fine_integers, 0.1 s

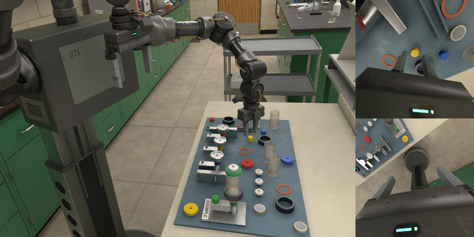R 314 -33 496, 0 0 -100, 0 -100 0, 110. L 427 522 54, 0 0 -100, 50 87 0, 38. Camera 826 -561 738, -52 72 -46, 83 55 -9
31432,-3323,49637,-31414,-4,4,11000,42726,52177,5359,-8107,-30351,20,3843

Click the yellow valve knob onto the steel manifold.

31468,-3301,49624,-31416,-2,7,11000,42739,52195,3434,-8120,-30349,21,3843
